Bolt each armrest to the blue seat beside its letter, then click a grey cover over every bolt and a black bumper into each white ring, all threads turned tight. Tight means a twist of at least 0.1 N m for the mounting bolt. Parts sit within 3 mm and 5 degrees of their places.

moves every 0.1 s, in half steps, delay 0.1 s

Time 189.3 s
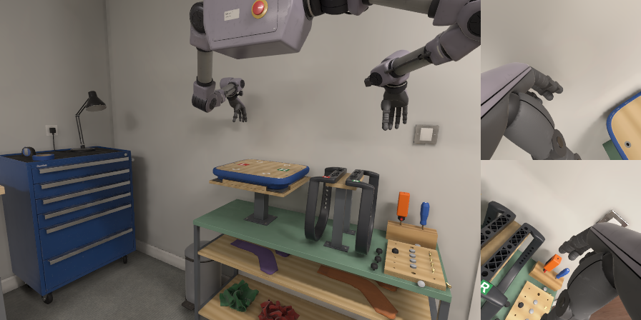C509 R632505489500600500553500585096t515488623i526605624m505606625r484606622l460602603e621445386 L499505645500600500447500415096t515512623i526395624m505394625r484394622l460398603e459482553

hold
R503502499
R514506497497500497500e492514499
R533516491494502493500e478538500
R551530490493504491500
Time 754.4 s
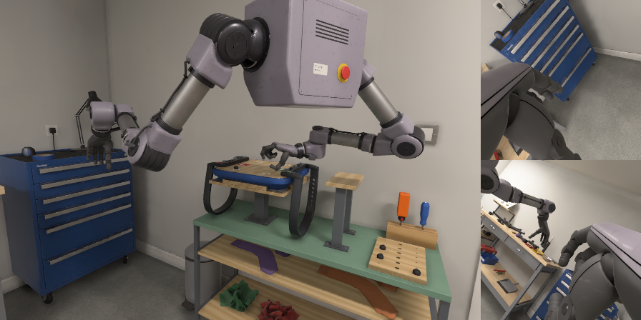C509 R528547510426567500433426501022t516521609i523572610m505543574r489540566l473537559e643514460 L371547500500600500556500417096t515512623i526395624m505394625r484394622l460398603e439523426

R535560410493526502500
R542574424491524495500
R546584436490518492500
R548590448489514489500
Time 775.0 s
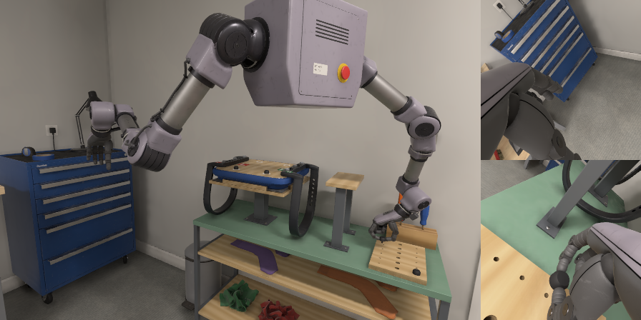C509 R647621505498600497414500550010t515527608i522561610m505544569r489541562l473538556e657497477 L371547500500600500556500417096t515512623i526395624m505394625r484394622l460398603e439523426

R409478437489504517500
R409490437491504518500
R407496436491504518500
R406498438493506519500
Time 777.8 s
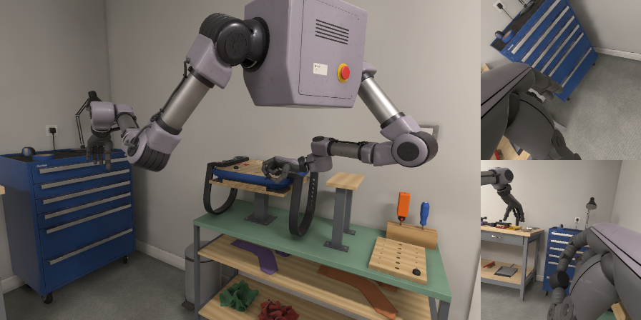C509 R525556507430569481435449556010t515527608i522561610m505544569r489541562l473538556e623522440 L371547500500600500556500417096t515512623i526395624m505394625r484394622l460398603e439523426

R491466612495502490500
R491474612494504487500
R492484610495508485500
R494490616496512481500
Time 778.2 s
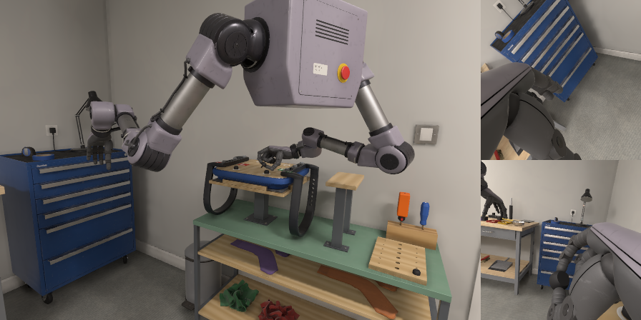C509 R523550531436574480432457559010t515527608i522561610m505544569r489541562l473538556e623530464 L371547500500600500556500417096t515512623i526395624m505394625r484394622l460398603e439523426

R496496616495514479500
R499502613496516477500
R501504614497520475500
R504504611497522475500
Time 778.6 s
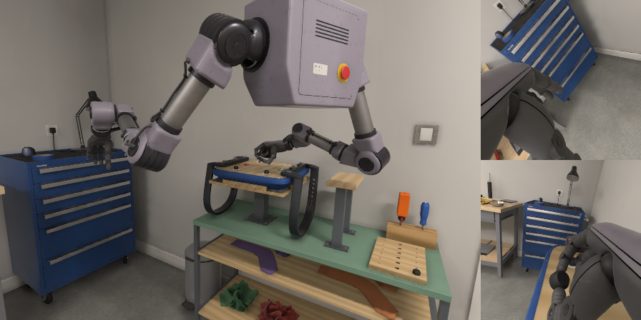C509 R523550555447583484433470568010t515527608i522561610m505544569r489541562l473538556e614534483 L371547500500600500556500417096t515512623i526395624m505394625r484394622l460398603e439523426

R506506612499524476500
R506506612499526474500
R507506610499526474500
R507504610499528474500
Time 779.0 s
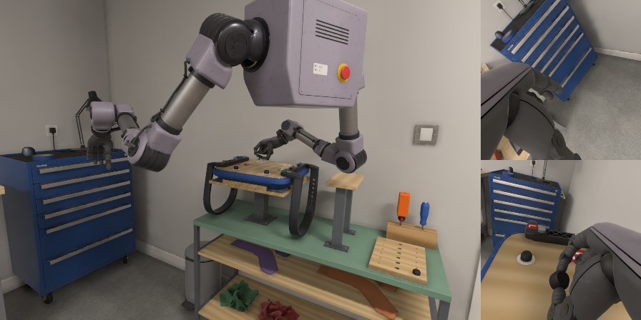C509 R525551579460591491442482580010t515527608i522561610m505544569r489541562l473538556e600536499 L371547500500600500556500417096t515512623i526395624m505394625r484394622l460398603e439523426

R511504609499530474500
R511504611498530471500
R511506609498530471500
R510506607500530472500
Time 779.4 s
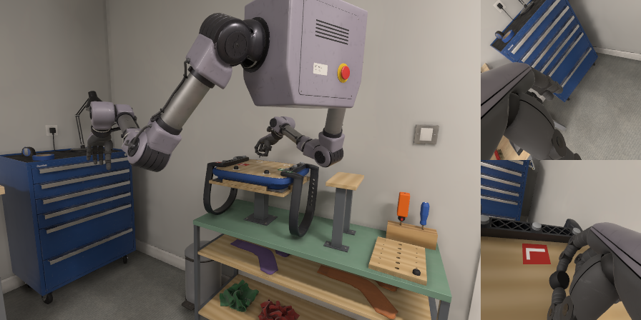C509 R528551603476597496458493590010t515527608i522561610m505544569r489541562l473538556e583532514 L371547500500600500556500417096t515512623i526395624m505394625r484394622l460398603e439523426

R512508603502530473500
R514512602502530473500
R518520599501530475500
R520530591500526477500
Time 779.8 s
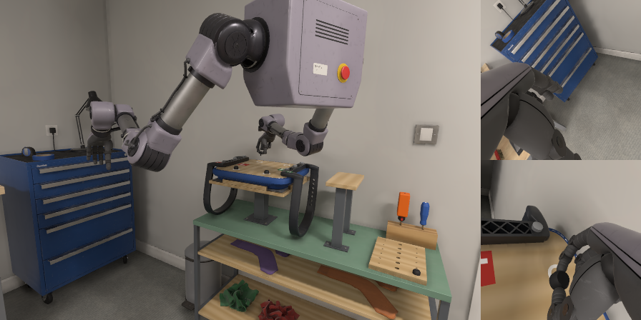C509 R531553625493600499478499598010t515527608i522561610m505544569r489541562l473538556e568522527 L371547500500600500556500417096t515512623i526395624m505394625r484394622l460398603e439523426

R516540560501516485500
R510544525
R504534501
R501516498501500498500
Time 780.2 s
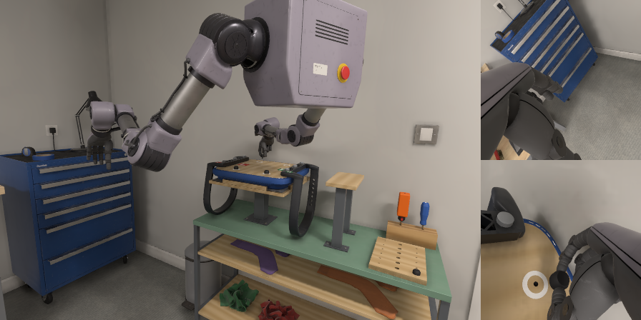C509 R534560633500600500485500599010t515527608i522561610m505544569r489541562l473538556e564517533 L371547500500600500556500417096t515512623i526395624m505394625r484394622l460398603e439523426

hold
hold
hold
hold
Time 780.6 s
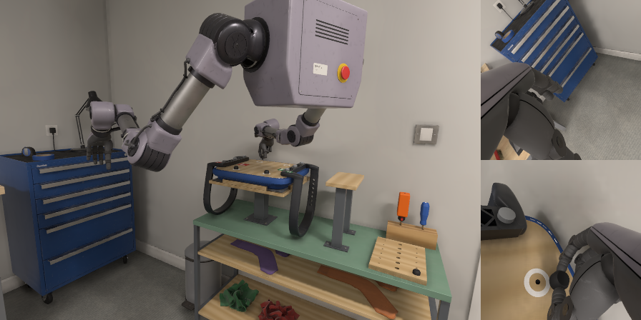C509 R534561633500600500485500599010t515527608i522561610m505544569r489541562l473538556e564517532 L371547500500600500556500417096t515512623i526395624m505394625r484394622l460398603e439523426

hold
R486506497
R475510492
R475514492
R486516497
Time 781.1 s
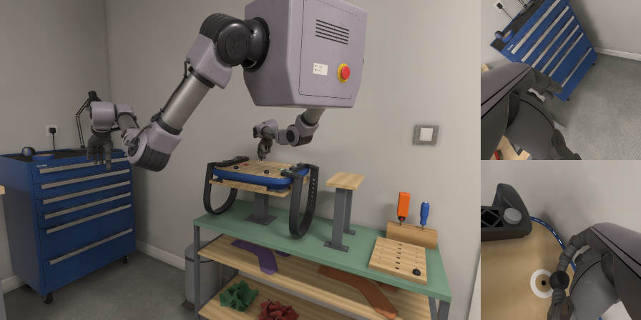C509 R531562632500600500485500599010t515527608i522561610m505544569r489541562l473538556e561517532 L371547500500600500556500417096t515512623i526395624m505394625r484394622l460398603e439523426

R496518499
R498518499t501502500r500500499l500501499
Rt500501500i500499500l500500499
R500504500t500499500i500501500r500500501l500499500
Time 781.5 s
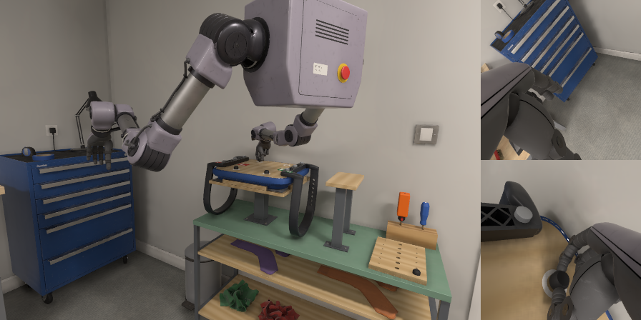C509 R530566632500600500485500599010t515527608i522561610m505544569r489541561l473538555e561517531 L371547500500600500556500417096t515512623i526395624m505394625r484394622l460398603e439523426

R500500500r500500501l500499501
Rt500499500i500501500
Rt500499500i500501500
Rt500496500i500503500
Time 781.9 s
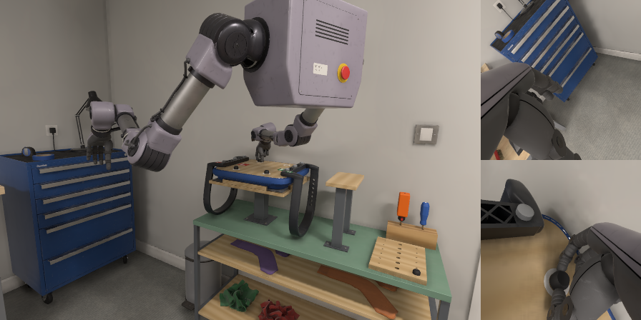C509 R530566632500600500485500599012t515526608i522563610m505544569r489541562l473537556e561517531 L371547500500600500556500417096t515512623i526395624m505394625r484394622l460398603e439523426

Rt501494500i501508500m500500502r500500501l500500501
Rt501496500i501507500m500500503r500499502l500500502
Rt500499500m500500504r500499503l500500503
Rt500501500m500500503
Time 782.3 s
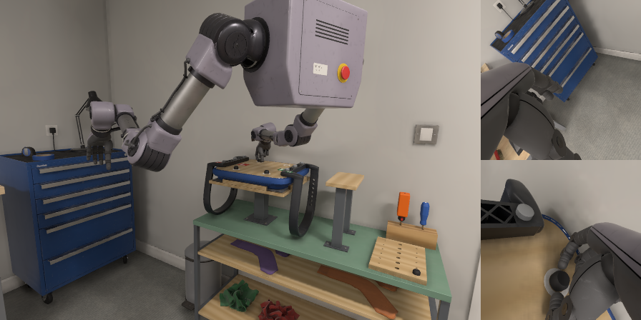C509 R530566632500600500485500599021t515521608i523570610m505544571r489540563l473537557e561517531 L371547500500600500556500417096t515512623i526395624m505394625r484394622l460398603e439523426

Rm500500502r500500502
Rt500501500
Rm500500501
hold
R500496500t500499500i500501500
R500480500499500502500
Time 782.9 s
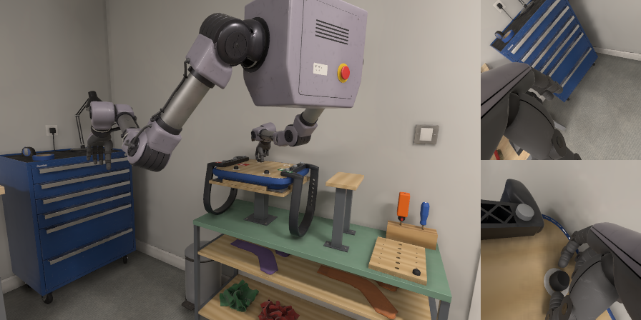C509 R530566632500600500485500599020t515522608i523571610m505544574r489540566l473537559e561517531 L371547500500600500556500417096t515512623i526395624m505394625r484394622l460398603e439523426

R504462495
R517450472501506496500
R534446445501512492500
R549458423502518490500
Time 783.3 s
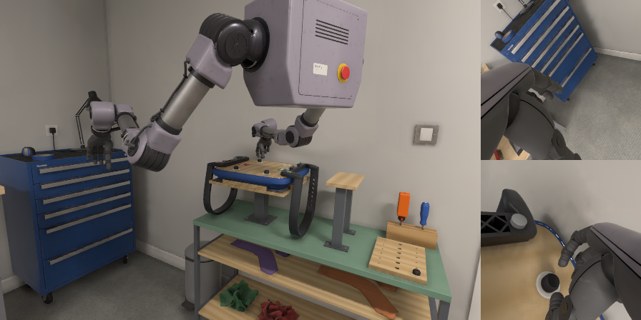C509 R532557628501600501488499599021t515521608i523572610m505544574r489540566l473537559e564522527 L371546500500600500556500417096t515512623i526395624m505394625r484394622l460398603e439523426

R559468414502520488500
R564478407501522485500
R566482407501522485500
R568486406503524486500
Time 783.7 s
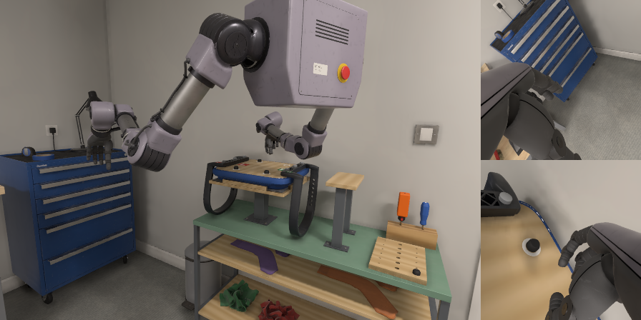C509 R545551610510599502503497600022t515521608i523572610m505544574r489540566l473537559e572532513 L371547500500600500556500417096t515512623i526395624m505394625r484394622l460398603e439523426

R569488409502524488500
R569488409501524487500
R569488409501522487500
R569492409502522488500
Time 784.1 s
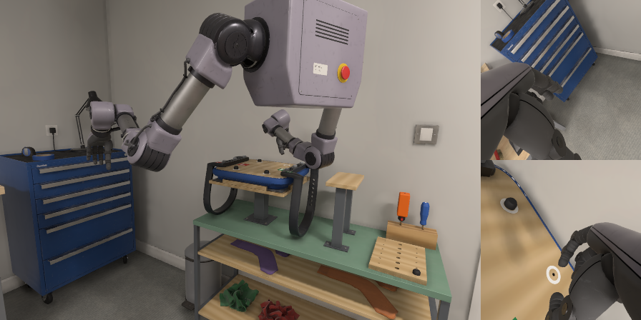C509 R560547591519598503519494598022t515521608i523572610m505544574r489540566l473537559e580538499 L371547500500600500556500417096t515512623i526395624m505394625r484394622l460398603e439523426

R569494409502524488500
R569496409501524487500
R570498407501524487500
R570502407501524487500
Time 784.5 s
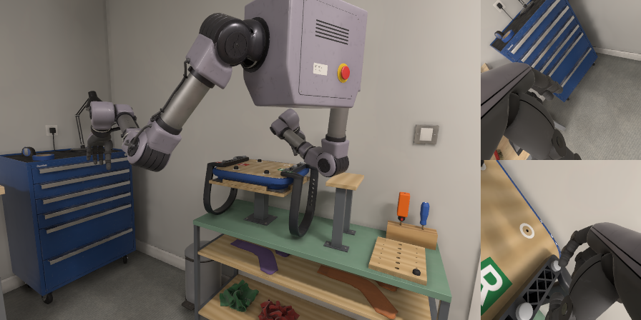C509 R575546572527596501534489593022t515521608i523572610m505544574r489540566l473537559e589540484 L371546500500600500556500417096t515512623i526395624m505394625r484394622l460398603e439523426

R569502411501522487500
R569504409501522485500
R569506409501524485500
R566508407501524487500
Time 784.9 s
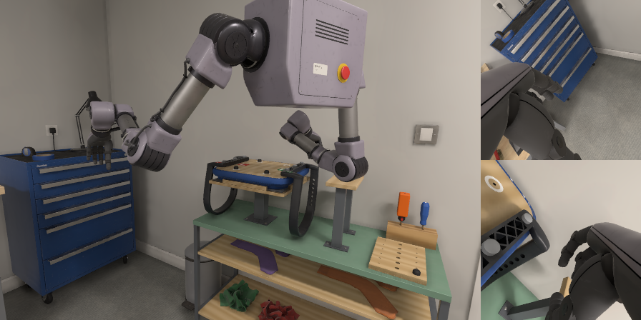C509 R590546553535594498548484587022t515521608i523572610m505544574r489540566l473537559e599539467 L371547500500600500556500417096t515512623i526395624m505394625r484394622l460398603e439523426

R566508407501522487500
R565508409501522487500
R565508409499522487500
R563508409499522487500
